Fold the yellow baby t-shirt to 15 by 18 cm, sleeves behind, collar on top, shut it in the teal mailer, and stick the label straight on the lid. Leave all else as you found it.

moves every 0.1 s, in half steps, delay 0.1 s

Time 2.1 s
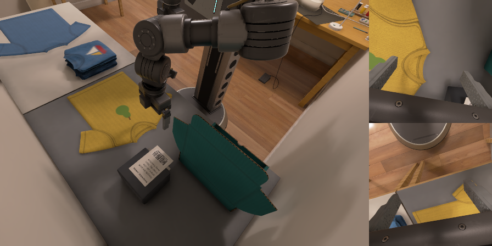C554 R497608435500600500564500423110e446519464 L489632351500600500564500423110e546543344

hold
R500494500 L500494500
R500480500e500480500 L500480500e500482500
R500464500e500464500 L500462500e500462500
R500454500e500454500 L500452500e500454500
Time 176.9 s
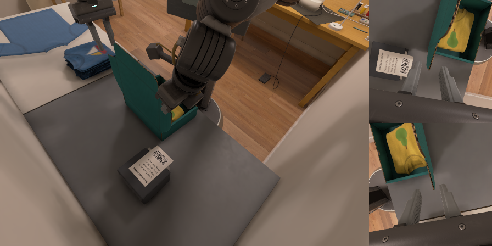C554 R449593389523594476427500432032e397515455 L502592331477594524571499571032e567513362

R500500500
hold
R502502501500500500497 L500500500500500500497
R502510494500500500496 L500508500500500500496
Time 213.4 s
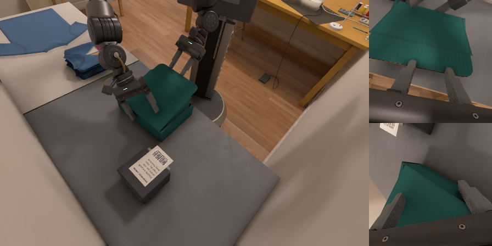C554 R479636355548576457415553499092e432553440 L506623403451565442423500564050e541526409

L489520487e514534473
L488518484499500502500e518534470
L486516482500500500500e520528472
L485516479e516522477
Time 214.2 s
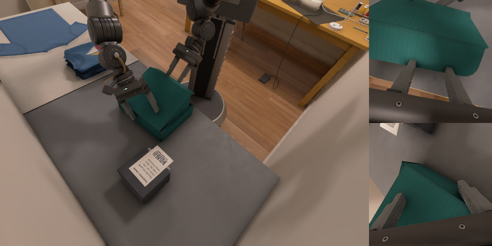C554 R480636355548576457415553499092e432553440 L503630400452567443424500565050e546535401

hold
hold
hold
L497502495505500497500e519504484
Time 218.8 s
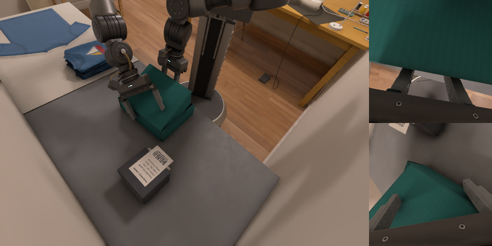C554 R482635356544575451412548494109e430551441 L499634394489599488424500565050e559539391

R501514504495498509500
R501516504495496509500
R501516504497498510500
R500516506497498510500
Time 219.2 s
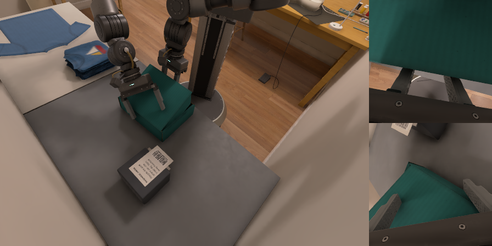C554 R483634355542574447411545492109e430551441 L499634395489599488424500565050e560539391

L499496498
hold
hold
R502506501
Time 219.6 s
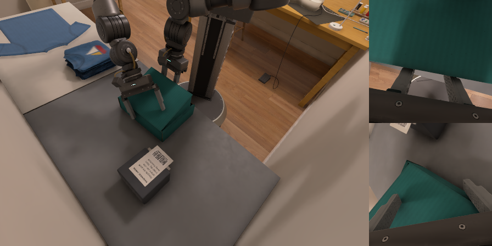C554 R483636356540574446410542491109e430551441 L499633395489599488424500565050e560539391

hold
hold
R502506501499500504500 L499500498
R502506501497500503500 L498502499
R502506501497500503500 L500502500
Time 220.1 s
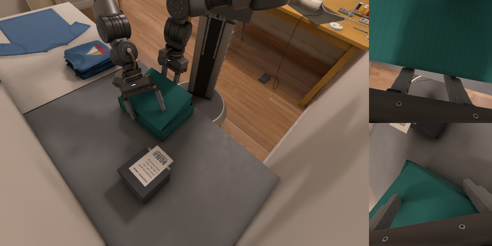C554 R483636356539574446409541490109e430551441 L499633395489599487424500565050e560539391

R500506500497500505500 L500502500
R500506500497500505500 L500500500
R502506501497500505500 L501500502
R501506502497500505500 L501500502
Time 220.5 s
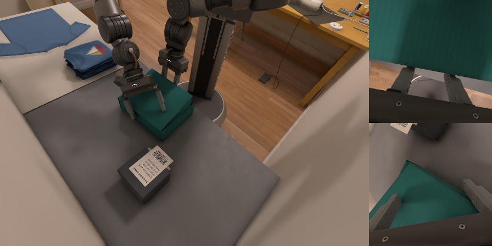C554 R483636356537573443408538489109e430551441 L499634395489599488424500565050e560539390

R499506502497498505500e495512503 L503500503
R499506502e495514503 L505498505
R499506502497500503500e498510501 L505498505
Re501508498 L505496505
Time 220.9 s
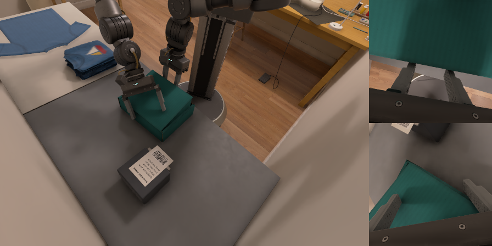C554 R483636356536573441407536488109e429553442 L500634396489599487424500565050e560539390

R500506500499500504500 L506494508
L506486508502500499500
L505480503
L503476503
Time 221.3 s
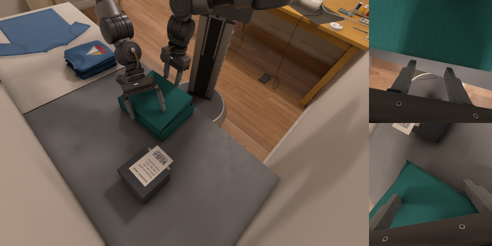C554 R483636356535572440407535488109e429554442 L501632398489599488424500565050e561538390

L500472500502500499500
L497470497
R499506502 L496474493502500499500e496476507
L495478495
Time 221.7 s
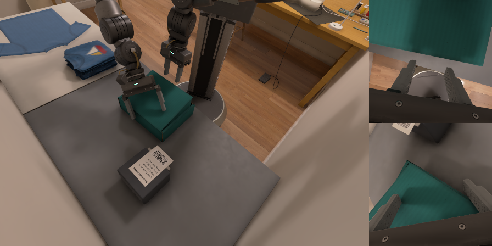C554 R483636356535572440407535488109e429554442 L501626398490599489424499565050e562534390

L497488497501500498500
L499498498
hold
hold
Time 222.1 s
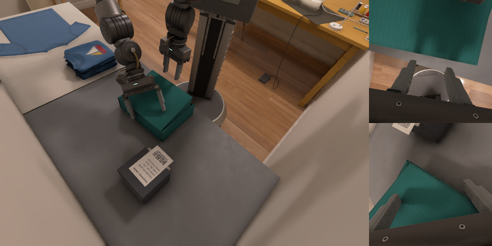C554 R483636356535572440407535488109e429553442 L501624397491599490424500565050e561531391

R497500503 L503498490497500503508
R492490506 L505496481492500508516
R485478510 L507496473489500510500
R478466513 L505498472489500510523
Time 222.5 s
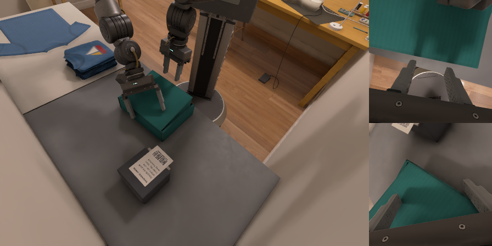C554 R482636357535573441407534487109e428553443 L501623395489599487424500565051e563531390

R477462517 L498498477489500510500
R478460519502502499496 L490500483489500510507
R482464522510504494500 L488502484490500508500
R483468524520508489500 L488504484490500508507
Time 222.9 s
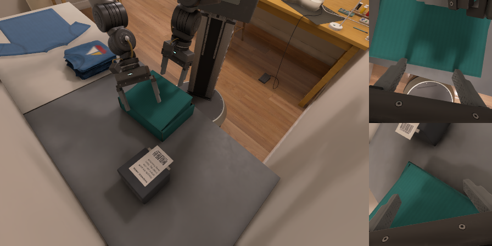C554 R478628360534573441407534488109e423547447 L501623390482596480424499565081e566531389

R483470524524510486496 L489504487490500508500
R483470524524510486500 L492506492492500508500
R480468528524510486496 L497510497495500505500
R480470530526508486500 L500512500
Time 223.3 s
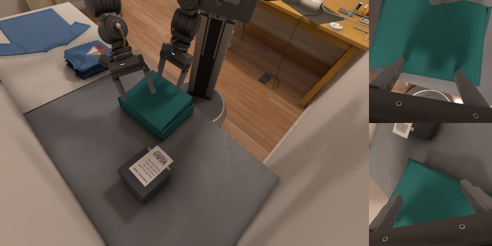C554 R474622365538578450410544500101e420541451 L498624387477593473424500565088e566532388

R477470531526508486496 L500514500
R476472535524510486500 L500516500
R468472541521516491496e482472528 L500516500
R460474549519522497500e478468536 L500516500
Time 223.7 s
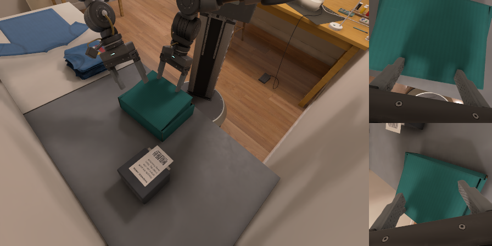C554 R469615372543582461416552515093e417537455 L498627387476593472424500565088e565534388

R451472557519524499496e474468545 L501516502
R446474562519524499500 L501516502
R446476562518524501496 L501516502
R449478559520524501500 L501512502
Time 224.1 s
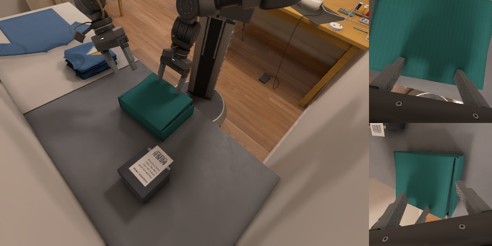C554 R459609384539586466421550536085e412530464 L498630387476593472424500565088e565537388

R461486545520524501496 L501510502
R473492530518522501500
R488496515510514501496
R497498505504504499500 L500502500
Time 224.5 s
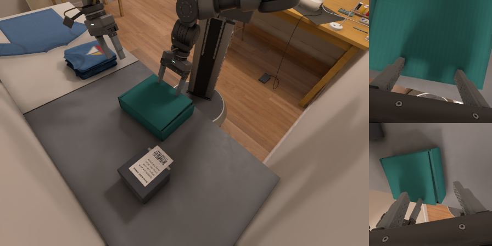C554 R451606394533590472430543556077e409526472 L498632387476593472424500565088e565538388

R500500500502500501496
hold
R501500498500500500496
R500500500 L500504500
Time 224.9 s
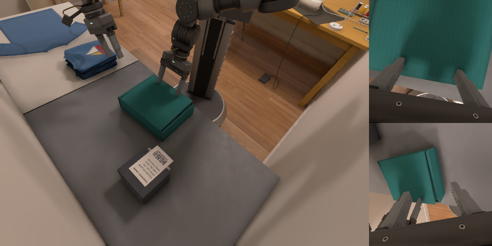C554 R450606395532591473431542558069e409526472 L498632387476593472424500565088e565538388

R500500500500500500496 L500506500
L502508501
R500500500500500500496 L502510501
L502510501
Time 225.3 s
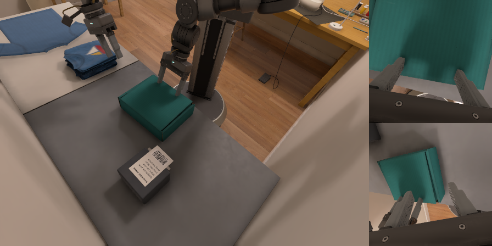C554 R450606395532591473431542558061e409526472 L499633388476593472424500565088e565539388

R502500501500500500496 L500510500
L500508500
R500500500500500500496 L500508500
L500508500
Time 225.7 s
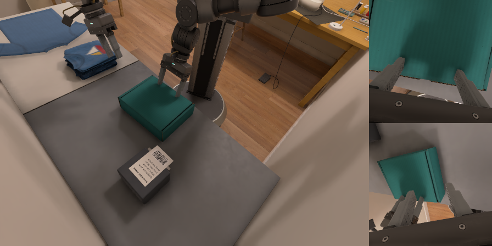C554 R450606395532591473431542558053e409526472 L499635388476593472424500565088e564540388

R500500500500500500496 L500510500
L500510500
R500500500500500500496 L500508500
L500508500
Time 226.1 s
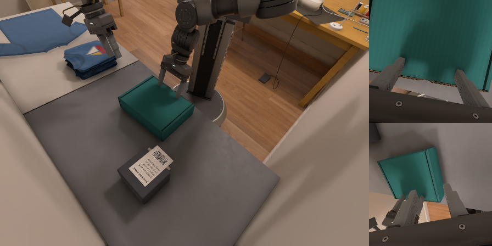C554 R450606395532591473431542558045e409526472 L499637388476593472424500565088e564541387

R500500500500500500496 L500508500
L500510500
R501500498500500500496 L500500500
hold
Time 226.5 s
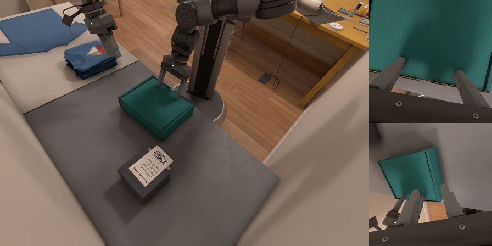C554 R450606395532591473431542558037e409526472 L499637388476593472424500565088e564542387

R498500499500500500496
hold
R500500500500500500496
hold
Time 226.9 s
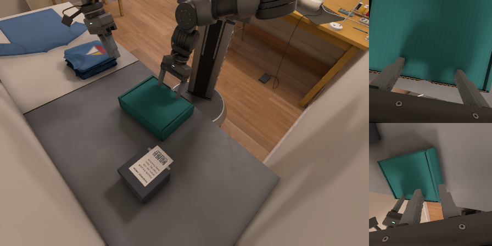C554 R450606395532591473431542558029e409526472 L499637388476593472424500565088e564542387

R502500501500500500496
hold
R500500500500500500496
hold
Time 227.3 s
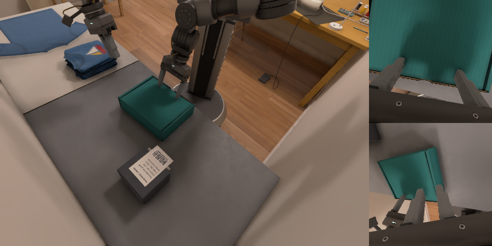C554 R450606395532591473431542558021e409526472 L499637388476593472424500565088e564542387

R500500500500500500496
hold
R500500500500500500497
hold
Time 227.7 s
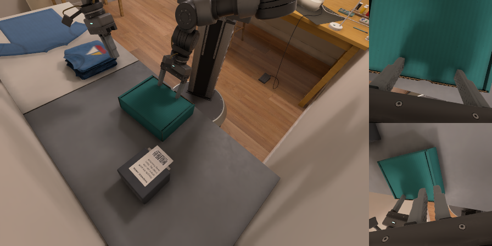C554 R450606395532591473431542558013e409526472 L499637388476593472424500565088e564542387

R500500500500500500497
hold
R500500500500500500497
L500496500
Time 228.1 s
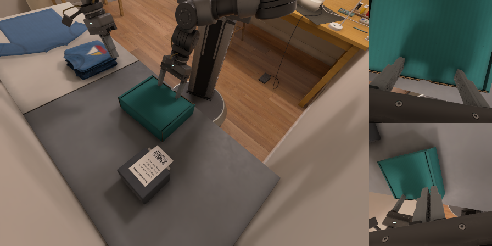C554 R450606395532591473431542558003e409526472 L499637388476593472424500565088e564542387

L502484501
L502472501500500500497
L500464500
L499462498500496506496
